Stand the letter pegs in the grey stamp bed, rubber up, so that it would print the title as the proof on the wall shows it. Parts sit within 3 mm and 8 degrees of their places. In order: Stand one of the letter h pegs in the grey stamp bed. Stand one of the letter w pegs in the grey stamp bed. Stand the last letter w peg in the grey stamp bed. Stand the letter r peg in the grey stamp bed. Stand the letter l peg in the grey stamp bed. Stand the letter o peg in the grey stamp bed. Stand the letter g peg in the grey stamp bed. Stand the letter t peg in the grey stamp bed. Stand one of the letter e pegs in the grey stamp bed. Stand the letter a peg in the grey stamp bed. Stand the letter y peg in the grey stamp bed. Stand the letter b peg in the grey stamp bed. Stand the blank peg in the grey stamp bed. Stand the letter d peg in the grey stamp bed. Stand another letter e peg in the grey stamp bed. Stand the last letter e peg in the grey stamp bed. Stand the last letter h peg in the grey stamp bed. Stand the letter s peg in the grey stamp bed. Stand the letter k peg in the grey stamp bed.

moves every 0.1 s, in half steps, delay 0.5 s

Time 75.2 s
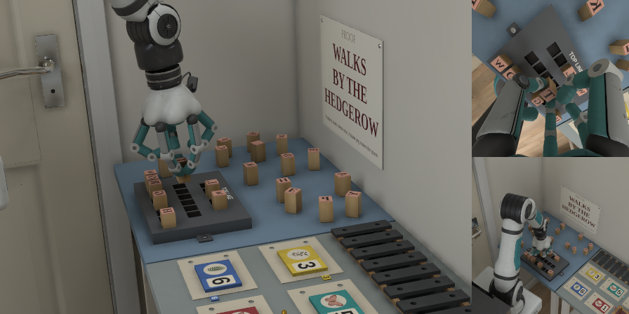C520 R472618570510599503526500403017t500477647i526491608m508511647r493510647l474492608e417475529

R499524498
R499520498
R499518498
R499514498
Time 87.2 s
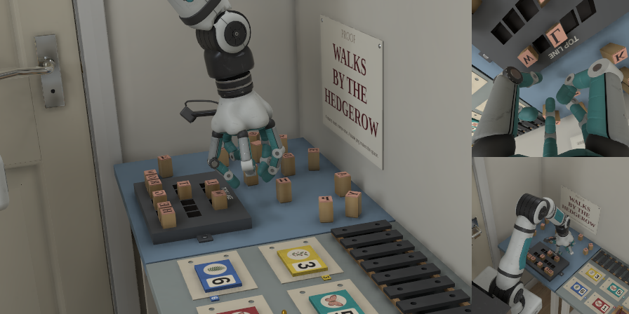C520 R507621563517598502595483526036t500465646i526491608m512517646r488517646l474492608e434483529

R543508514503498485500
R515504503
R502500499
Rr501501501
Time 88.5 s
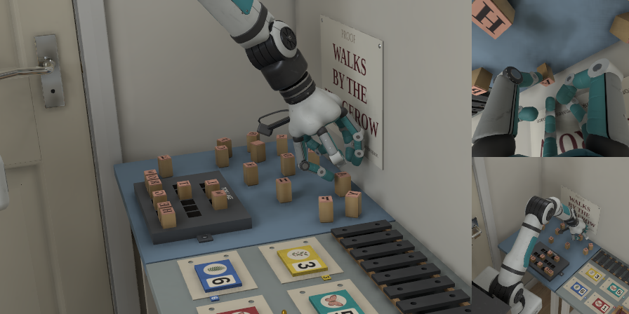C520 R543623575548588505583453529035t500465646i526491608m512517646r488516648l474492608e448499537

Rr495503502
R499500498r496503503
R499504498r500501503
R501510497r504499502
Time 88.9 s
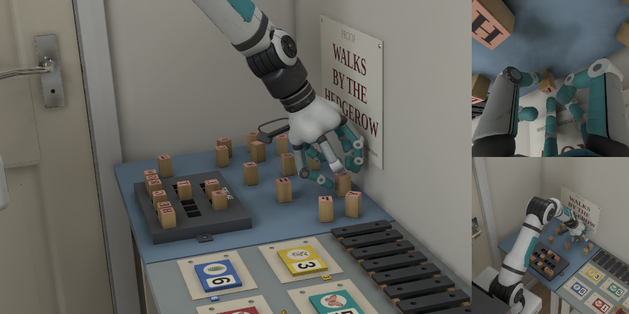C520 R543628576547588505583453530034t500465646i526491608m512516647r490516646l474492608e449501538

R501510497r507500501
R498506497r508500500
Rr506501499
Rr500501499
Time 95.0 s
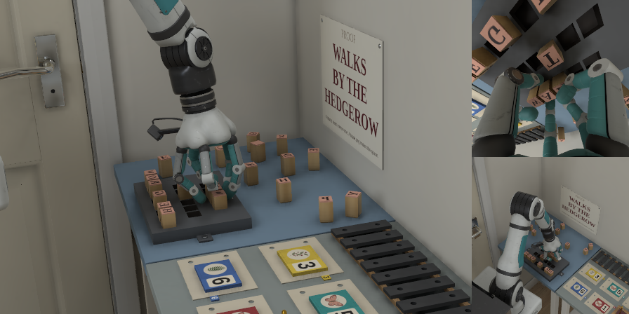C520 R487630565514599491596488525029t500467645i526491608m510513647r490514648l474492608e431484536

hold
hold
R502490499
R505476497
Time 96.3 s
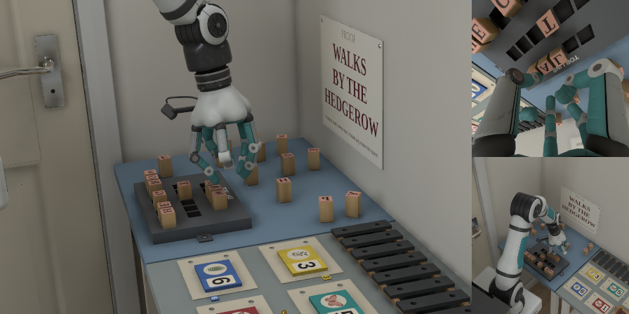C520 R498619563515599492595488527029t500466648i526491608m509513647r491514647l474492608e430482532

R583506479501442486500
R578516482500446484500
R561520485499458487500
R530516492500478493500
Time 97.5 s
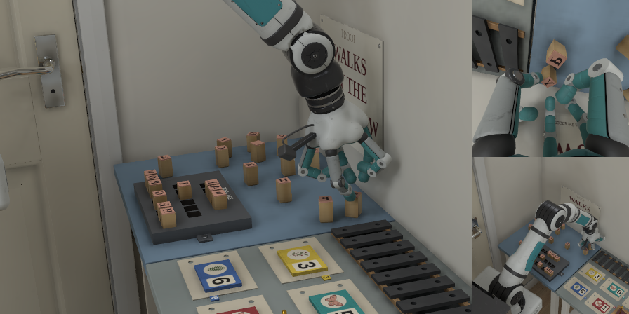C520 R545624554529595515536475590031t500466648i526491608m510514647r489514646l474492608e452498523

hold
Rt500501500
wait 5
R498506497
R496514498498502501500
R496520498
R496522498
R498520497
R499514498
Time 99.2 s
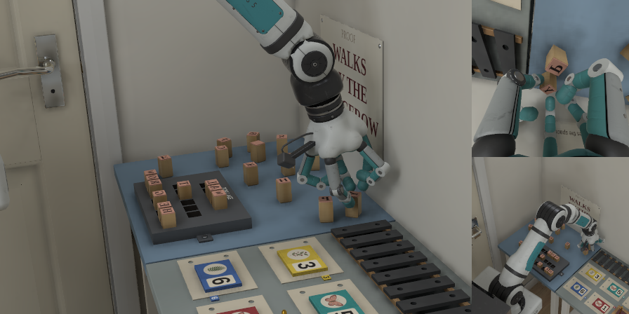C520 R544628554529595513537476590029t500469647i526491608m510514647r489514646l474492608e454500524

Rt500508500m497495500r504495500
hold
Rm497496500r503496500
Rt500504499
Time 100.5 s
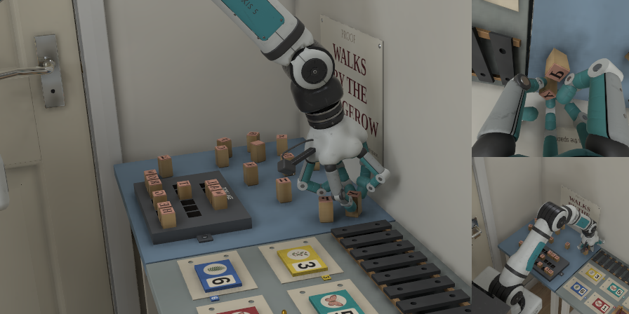C520 R544630554529595513537476590018t500477648i526491608m507511648r492511648l474492608e455501524

R497448499
R495434499500502500500
R484440500500514504500
R470460501503530510500
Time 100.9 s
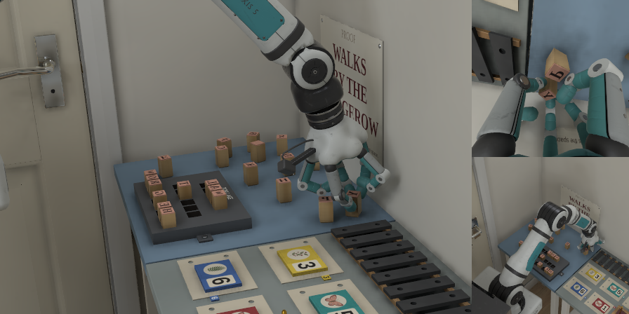C520 R544630554529595513537476590017t500477647i526491608m507510647r493510647l474492608e455501524

R451480503506550515500
R434492502508566518500
R427498501508574521500
R426498504505578520500
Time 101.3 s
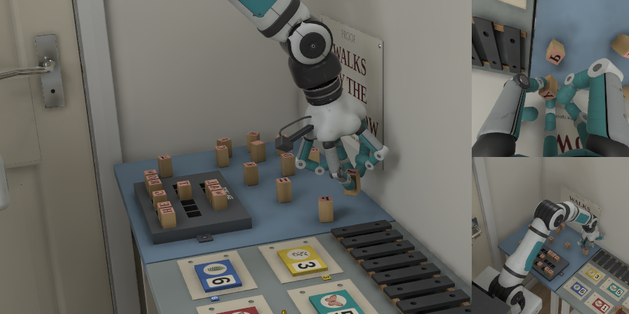C520 R544619554529595513539476589017t500477647i526491608m507510647r493510647l474492608e450495523

R426498504502580520500
R423500503500582516500
R422498502499584514500
R420498503496584514500
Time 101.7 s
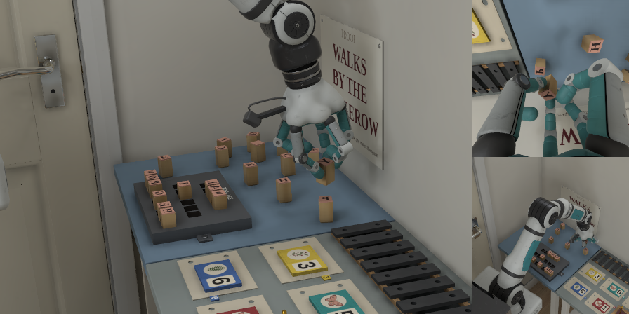C520 R532615554522597507574479564017t500477647i526491608m507510647r493510647l474492608e444490524

R421498504494584513500
R420500503490586511500
R420498503489586509500
R419500504485588506500
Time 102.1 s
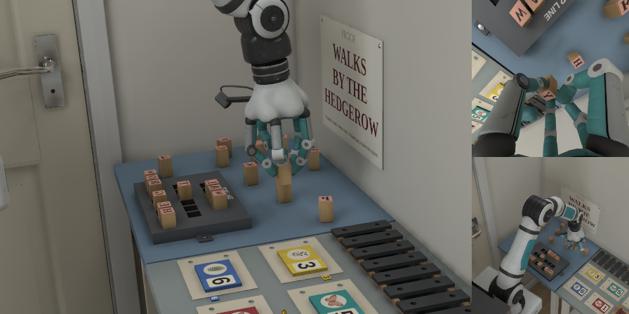C520 R515615555510599499599490509017t500477647i526491608m507510647r493510647l474492608e438486526

R416500503482588506500
R423502503481582504500
R438508502485566502500
R458512499488544500500
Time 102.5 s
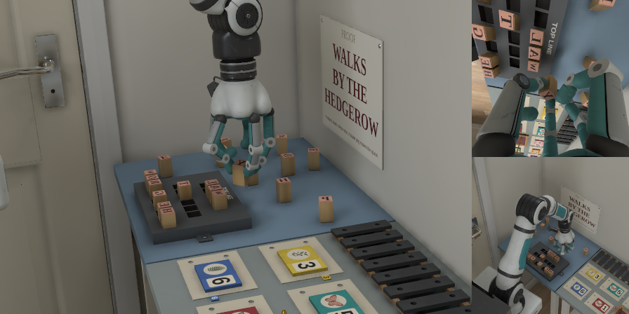C520 R497615556498599490585496448017t500477647i526491608m507510647r493510647l474492608e433483528

R480508498494522501500
R495504499
hold
hold
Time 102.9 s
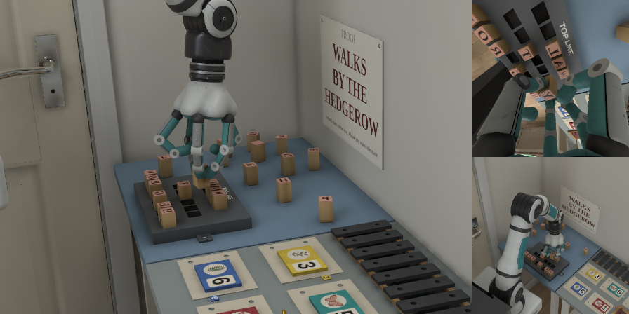C520 R480616557487597482539488409017t500477647i526491608m507510647r493510647l474492608e429481531

R499498498
hold
R499500498502500499500
R499506498503498498500
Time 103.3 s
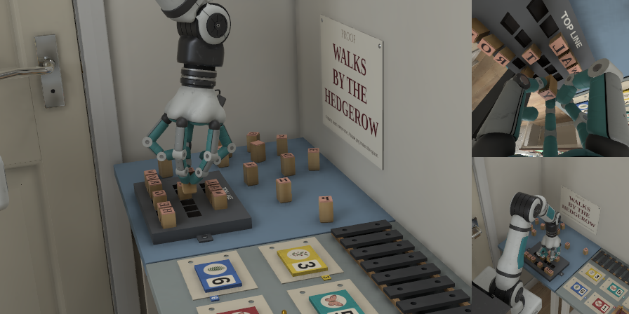C520 R476618557483597480525484404017t500477647i526491608m507510647r493510647l474492608e429482532

R498514497504496500500
R498520497504498500500
R501524497
R499526498
R499524498
R499520498
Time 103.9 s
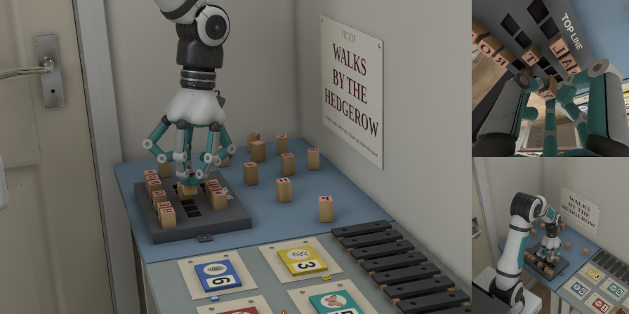C520 R476618558484597481526486404017t500477647i526491608m507510647r493510647l474492608e429482532

R498516497
R499514498
R499508498
R499504498
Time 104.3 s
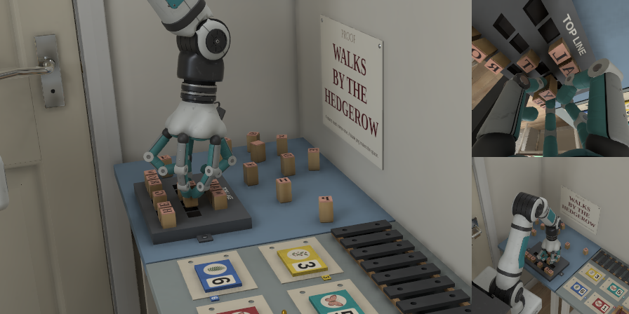C520 R476625558484597483526487404017t500477647i526491608m507510647r493510647l474492608e432484533

hold
hold
Rt500494500m503503500r496505500
Rt500488499m505506500r495506500
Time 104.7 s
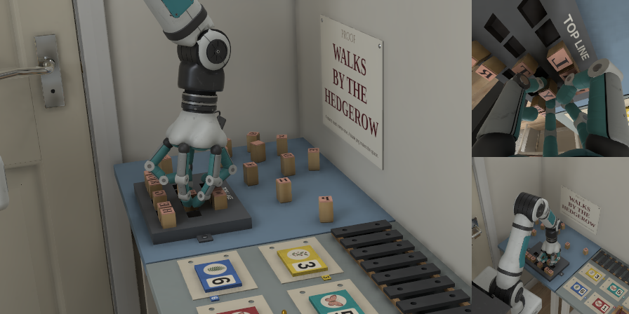C520 R476628558484597483527487404016t500477647i526491608m507510647r493510646l474492608e434486535

Rt500488498r495506500
Rt500486499r497505500
R499500498t500488502m500500501r500501500
Rt500491505m498498500
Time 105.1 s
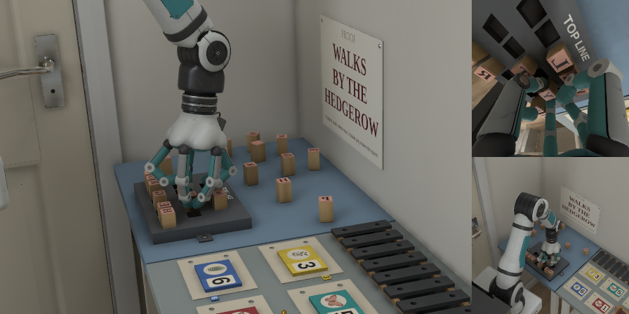C520 R476629558484597483527487404017t500476647i526491608m507510647r493510646l474492608e434486535

Rt500498506r501498500
Rt500507504
Rt500509503
Rt500511500
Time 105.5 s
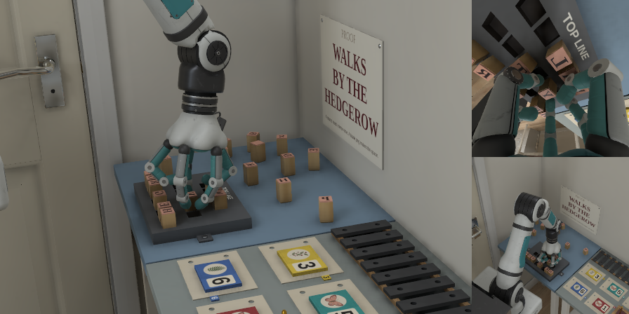C520 R476629557484597483527488404032t500468644i526491608m512516647r488517646l474492608e434486535

Rt500503498
Rt500497497
R499496498t500490497
R499488498t500493498
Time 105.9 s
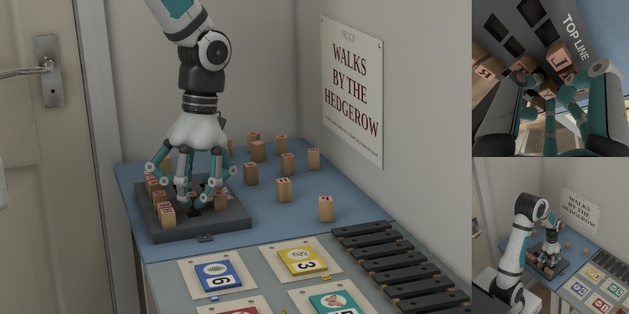C520 R476629557484597483527488404028t500470649i526491608m510514647r489515646l474492608e434486535

R499478498t500497499
R499482498t500501500
Rm501500500
Rt500502501m501501500
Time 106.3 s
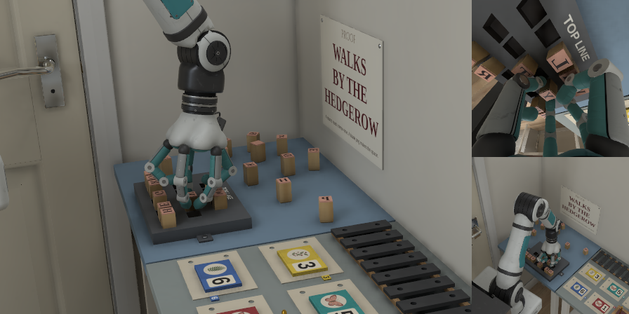C520 R476629558484597483526487404025t500475648i526491608m510514647r489515646l474492608e434486535

R499496498
R499488498t500501500
R499480503503496501500r500500501
R506476518509488499500
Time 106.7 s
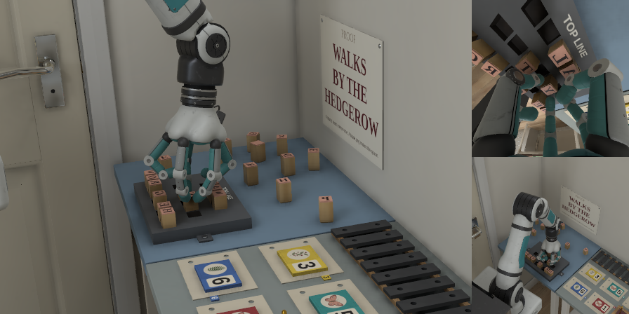C520 R476626558484597483527487404028t500470646i526491608m510514647r489515646l474492608e433485534

R515480542517474497500
R527488574530454496500
R537496599540440493500
R540498607541434487500
R540498607540434481500
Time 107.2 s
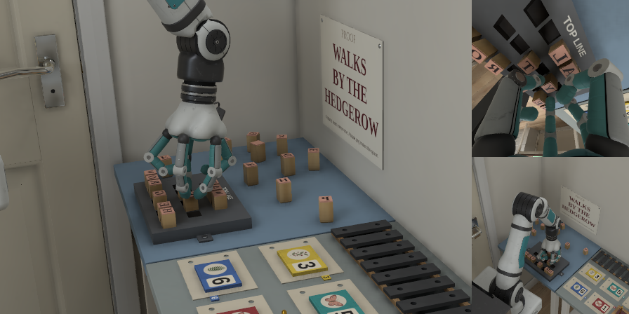C520 R476624558484597483528488405028t500471647i526491608m511515647r489515646l474492608e431484533

R538498608538436478500
R539498609535440477500
R542498615526454480500
R546498617517472485500
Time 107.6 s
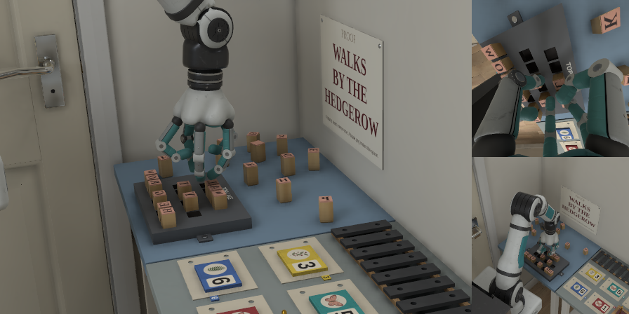C520 R482621574490600499556505417028t500471647i526491608m511515647r489515647l474492608e431484535

R543500621510486494500
R542500619
R538504608
R532508590
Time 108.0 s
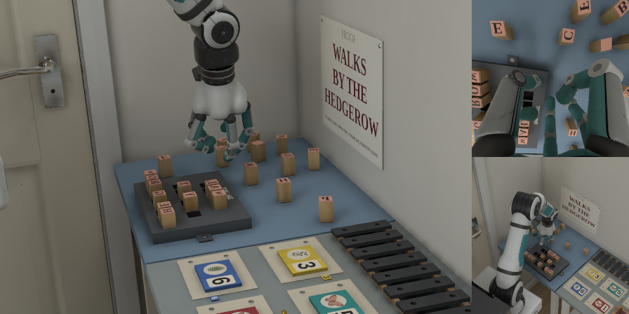C520 R491621599499597524589512456028t500471647i526491608m511515647r489515647l474492608e434488540

R522508557
R510504524
R502500503
R499498498
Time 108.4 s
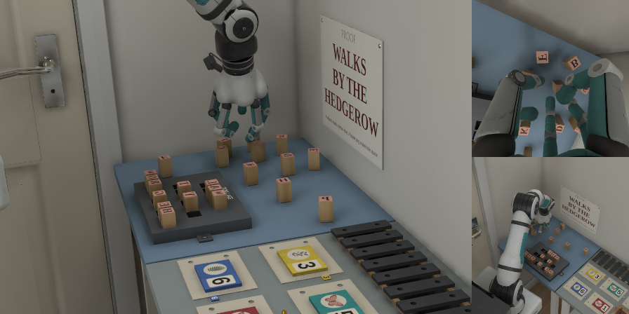C520 R501621626501595531595509470028t500471647i526491608m511515647r489515647l474492608e439500551

hold
hold
R499504498501502497500
R499512498
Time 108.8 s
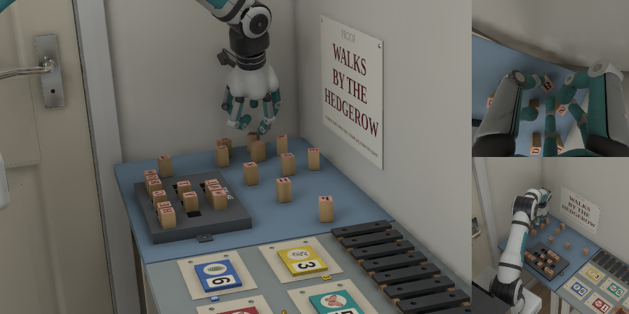C520 R506623640501595531595509469028t500471647i526491608m511515647r489515647l474492608e442511558

R499518498
R501520497
R501518497
R499514498
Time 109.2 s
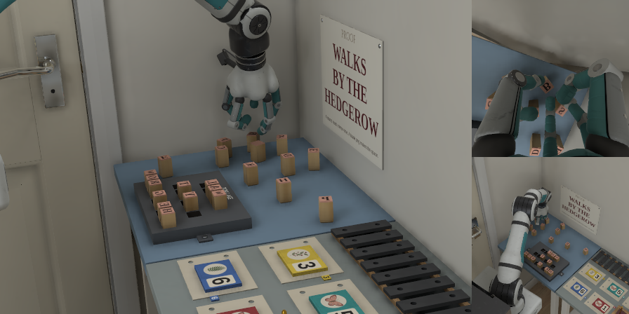C520 R506624640501595532595509469028t500471647i526491608m511515647r489515647l474492608e442511559

hold
R498500497
hold
hold
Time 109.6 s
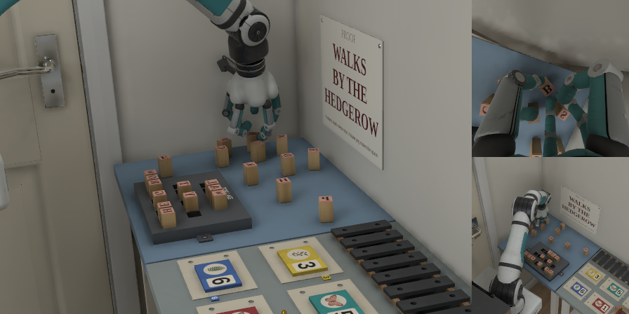C520 R506628640503595532595508469028t500471647i526491608m511515647r489515647l474492608e443513559

Rt500506500m497495500r504495500
hold
Rt500505500m497496500
Rt500503500r502497499
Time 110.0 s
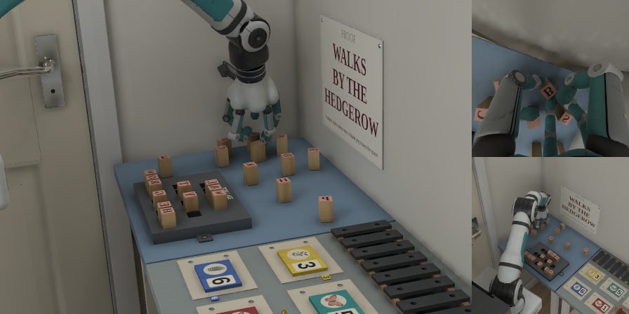C520 R506630640503595532595508469028t500471647i526491608m511515647r489515647l474492608e443514560

Rt500505499m497496499r502496498
Rt500506498m496495498r502495497
Rt500507497m496494497r503493496
Rt500508496m496493496r503492495
Rt500509495m497493495
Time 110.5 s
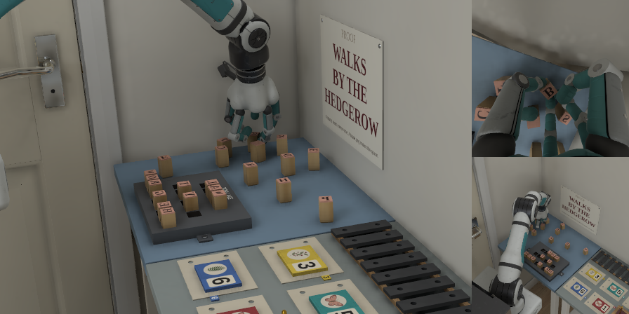C520 R506630640503595532595508468019t500476647i526491608m508511647r492512648l474492608e443514560

Rt500510495m498494496r504492495
hold
hold
R499484498
R498468497
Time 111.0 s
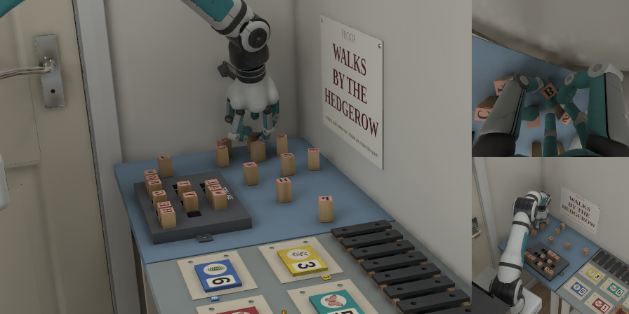C520 R506630640503595532595508469017t500476647i526491608m507510647r492510647l474492608e443514560

R496444486500498500500
R491428468500496500500
R479426433500488500500
R470438402499482498500
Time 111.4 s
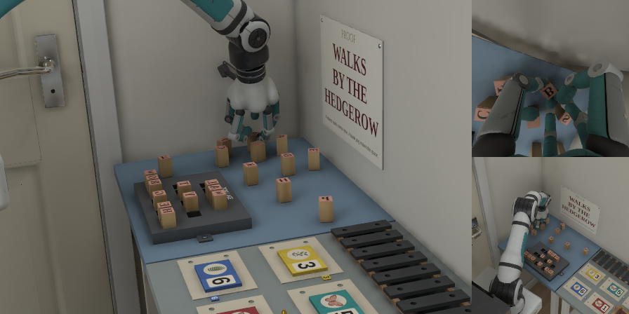C520 R506630640503595532595508468017t500477647i526491608m507510647r493510646l474492608e443514560

R464462384499478498500
R463486378498476501500
R461500374498476501500
R461500374498476501500
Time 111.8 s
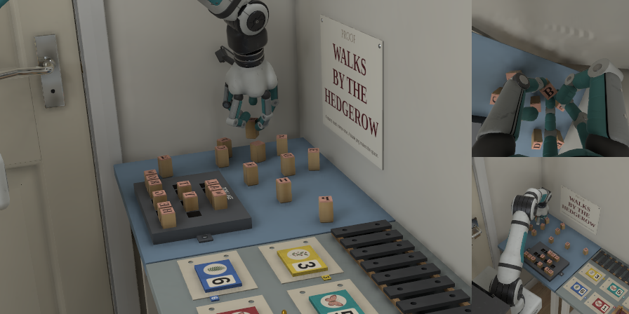C520 R505619637502595532595508470017t500477647i526491608m507510647r493510646l474492608e440506556

R461500374497476499500
R463500373497476499500
R463500373500476500500
R463502373500476500500
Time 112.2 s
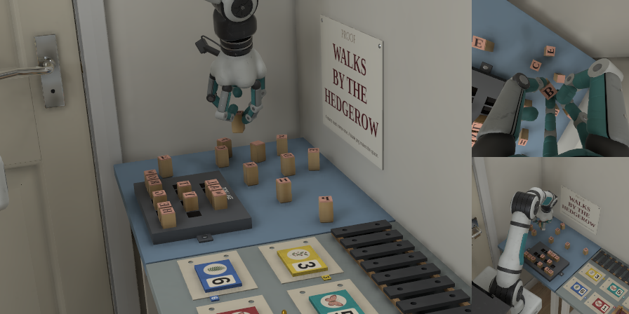C520 R498611613499595532599507485017t500477647i526491608m507510647r493510646l474492608e434490542

R462506376500476500500
R464512384498478501500
R472522410498484501500
R482528441500488500500
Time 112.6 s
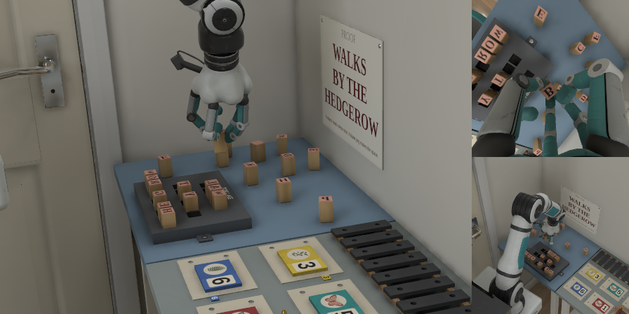C520 R489611586494595530600506503017t500477647i526491608m507510647r493510646l474492608e429481530

R489524469
R496514489
hold
hold
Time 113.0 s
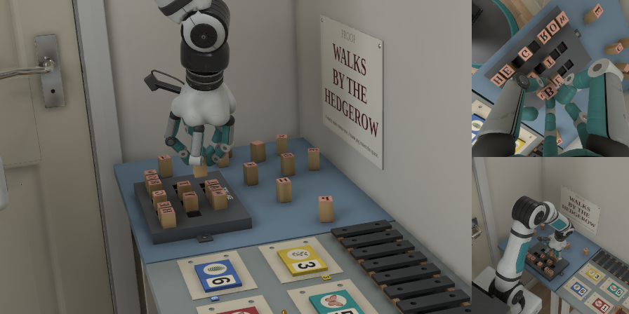C520 R481612560489595530598505520017t500477647i526491608m507510647r493510646l474492608e425476519

hold
R501506497498498501500
R502512499498496504500
R502520499
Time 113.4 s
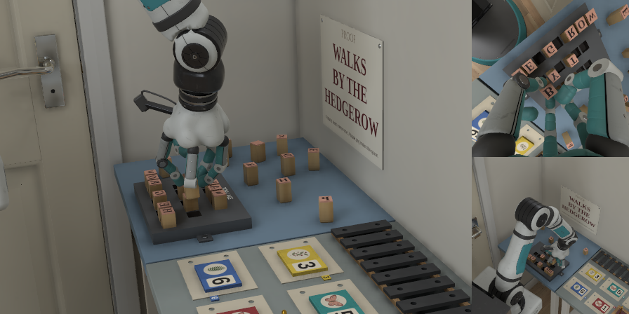C520 R479617552487595530597505525017t500477647i526491608m507510647r493510646l474492608e427477516

R502524499
R499526498
R496522498
R496520498
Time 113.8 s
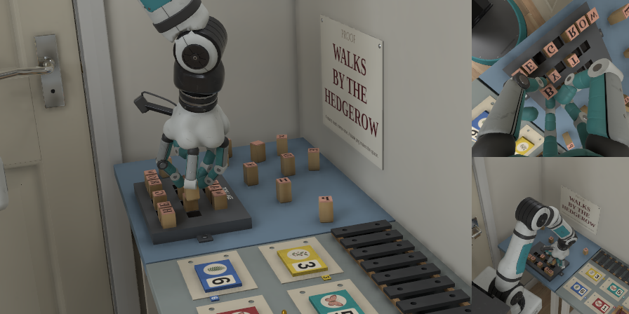C520 R479618552487595529597506525017t500477647i526491608m507510647r493510646l474492608e428477517

R499518498
R499514498
R499510498
R499506498
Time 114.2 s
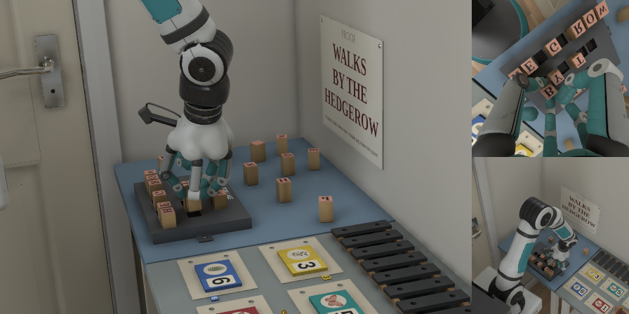C520 R479623552485595528596507527017t500477647i526491608m507510647r493510646l474492608e433480518

hold
hold
Rt500492500m503504500r496506500
Rt500487499m504506500
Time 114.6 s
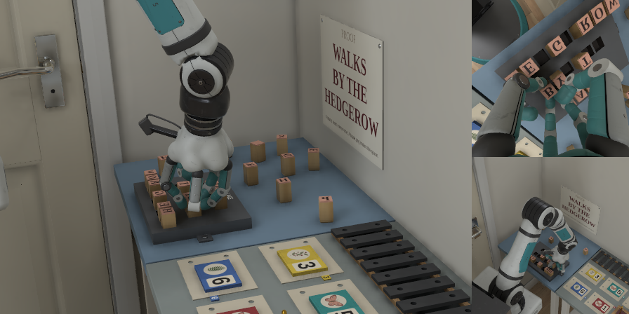C520 R479628552485595528596507527017t500477647i526491608m507510647r493510646l474492608e436482519

R499498498t500488498m505506500r495506500
Rt500495500r497504500
Rt500503501m502503501r499501500
Rt500509502m500502502r501499500
Rm496499501
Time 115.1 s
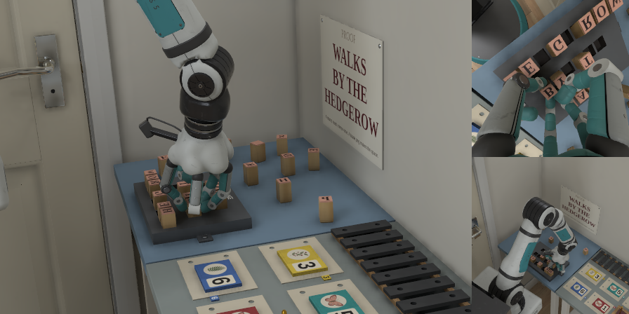C520 R479628552485595528596507526018t500475647i526491608m508511646r492511646l474492608e436482519

Rt500503500m494496500
Rt500499500m493496500
Rm494496499
Rm499499499
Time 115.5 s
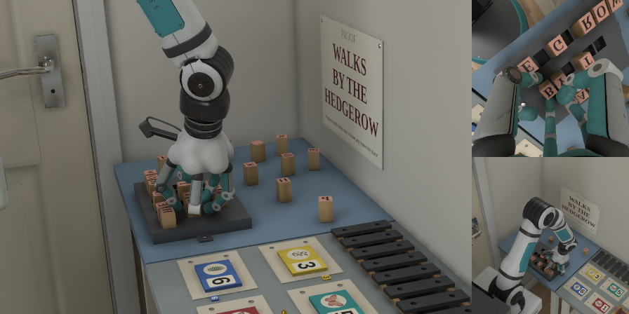C520 R479628552485595528596507526034t500465646i526491608m512515646r488516646l474492608e436482519

Rm504502499
Rm505503500
R499496498r500500501
R499486498m503502501
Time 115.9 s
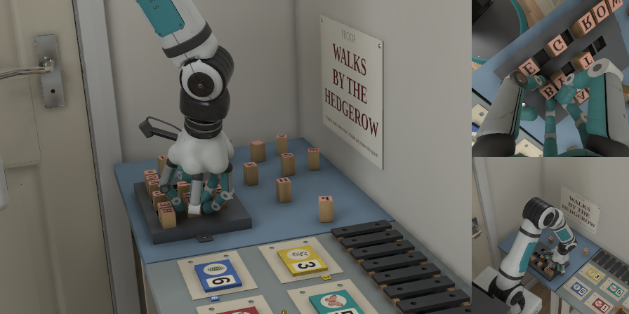C520 R479628552485595528596507526025t500472647i526491608m507513647r489515646l474492608e436482519

R501472502499496498500t500500499m502501500
R506456518500486496500m501501500
R512452540501472490500
R524468572499448482500
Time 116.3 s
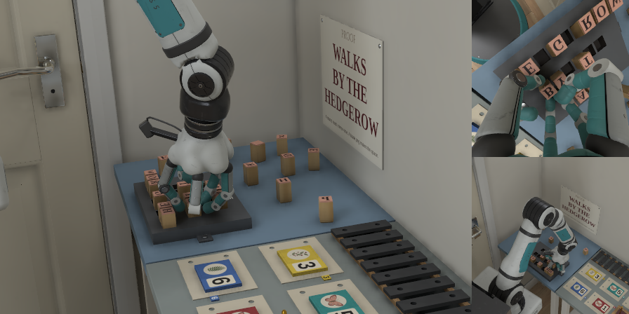C520 R479628552485595528596507526026t500471647i526491608m508512646r489515646l474492608e436482519

R534486601498428478500
R537496615497420476500
R538498617497416476500
R538496617497414479500
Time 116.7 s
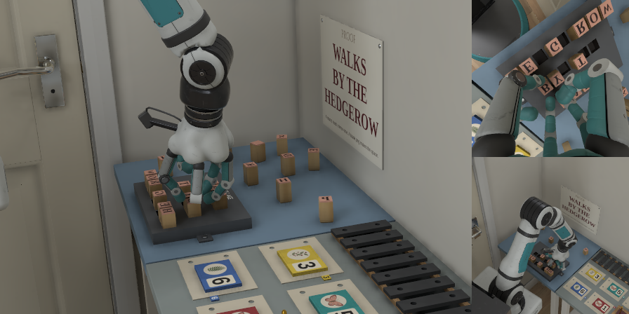C520 R479623554485595527595506531028t500472646i526491608m510514647r489515647l474492608e432480519

R538496617496414481500
R538498617496414481500
R538500617495416484500
R538502617492416486500
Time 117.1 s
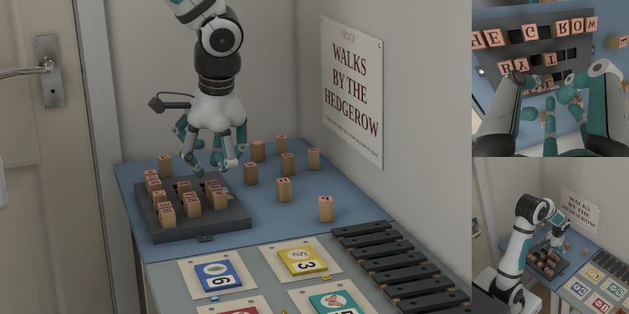C520 R486619574489598519569494572028t500472646i526491608m511515647r489515647l474492608e432483529

R536506609491420489500
R529514585495436491500
R520518558497456495500
R511512526498478497500
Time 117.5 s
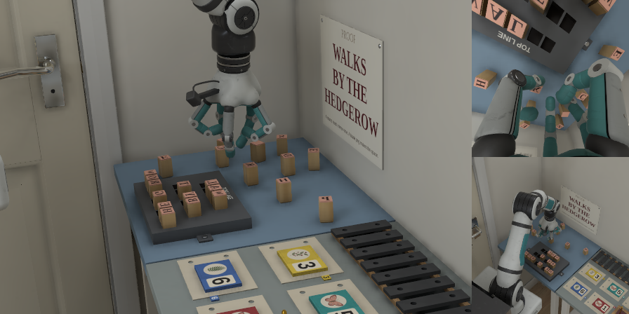C520 R495619600494599509508491599028t500472646i526491608m511515647r489515647l474492608e437493544

R502506508
hold
R501498497502500499500
R500498496
